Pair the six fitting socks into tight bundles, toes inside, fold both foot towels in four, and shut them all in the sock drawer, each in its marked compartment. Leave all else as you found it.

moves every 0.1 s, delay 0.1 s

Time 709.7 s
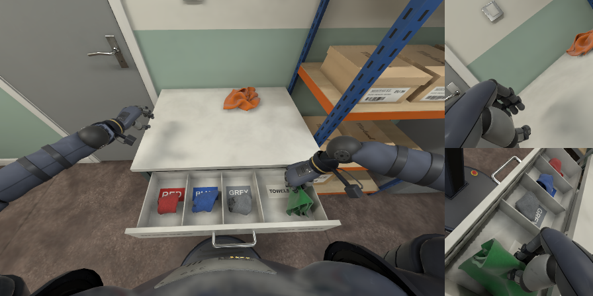C552 R570633305531595501405531496004t516531625i522551626m504549627r488547621l473549609e637556263 L422610371516582555476558422027t515474625i521433626m504432625r488432621l473430609e370575256 E495552

R496503500
R496504499500500499500
R496504499
R496504500
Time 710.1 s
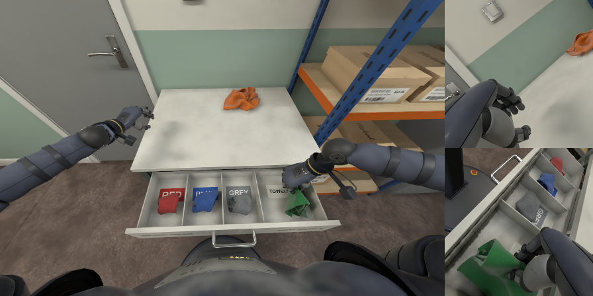C552 R568635305532595501405532496004t516531625i522551626m504549626r488547621l473549609e637557265 L422610371516582555476558422027t515474625i521433626m504432625r488432621l473430609e370575256 E495552

R496504500
R496504500500500499500
R496504500
R496504499
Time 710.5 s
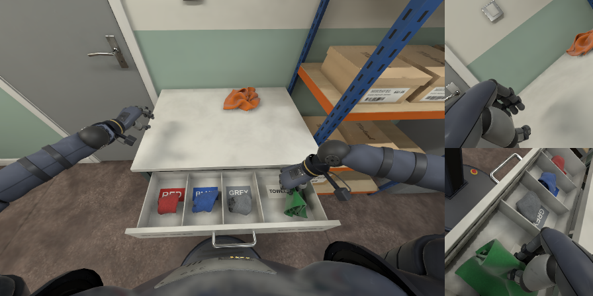C552 R566637305532595501406532496004t516531625i522551626m504549626r488547621l473549609e636558267 L422610371516582555476558422027t515474625i521433626m504432625r488432621l473430609e370575256 E495552

R496503499
R496503500
R496504500500500499500
R496504500
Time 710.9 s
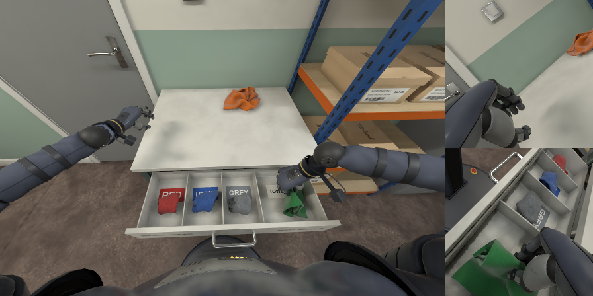C552 R565638305533595501406533496004t516531625i522551626m504549626r488547621l473549609e635558270 L422610371516582555476558422027t515474625i521433626m504432625r488432621l473430609e370575256 E495552

R496504499
R496504500
R496504500
R496504500
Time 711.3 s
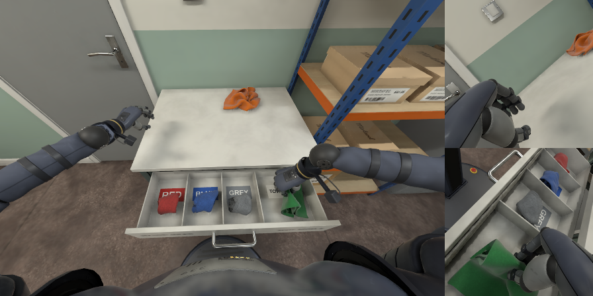C552 R563640304533594501406533496004t516531625i522551626m504549626r488547621l473549609e634559272 L422610371516582555476558422027t515474625i521433626m504432625r488432621l473430609e370575256 E495552

R496504499
R496504499500500499500
R496504500
R496503500
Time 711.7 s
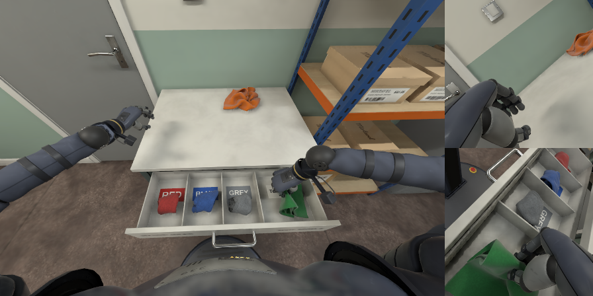C552 R561642304534594501406534496004t516531625i522551626m504549626r488547621l473549609e633561274 L422610371516582555476558422027t515474625i521433626m504432625r488432621l473430609e370575256 E495552

R496503500
R496504499
R496504500
R496504500
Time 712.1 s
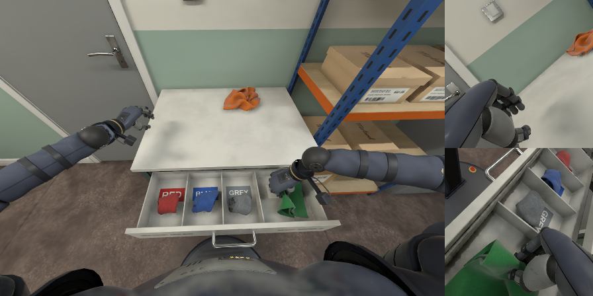C552 R559644304534594501406534496004t516531625i522551626m504549626r488547621l473549609e632562276 L422610371516582555476558422027t515474625i521433626m504432625r488432621l473430609e370575256 E495552

R496504500500500499500
R496504499
R496504499
R496504500
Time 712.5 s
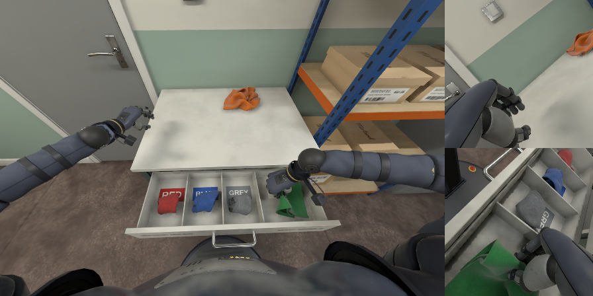C552 R558646304535594501406535496004t516531625i522551626m504549626r488547621l473549609e631563278 L422610371516582555476558422027t515474625i521433626m504432625r488432621l473430609e370575256 E495552

R497503500
R496503500
R496504500
R496504500
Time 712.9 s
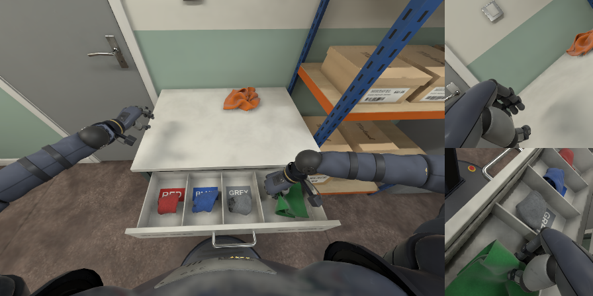C552 R556647304535594501406535496004t516531625i522551626m504549626r488547621l473549609e630564280 L422610371516582555476558422027t515474625i521433626m504432625r488432621l473430609e370575256 E495552

R496504500
R496504500e497500506
R496504500e498498506
R496503500e497501505
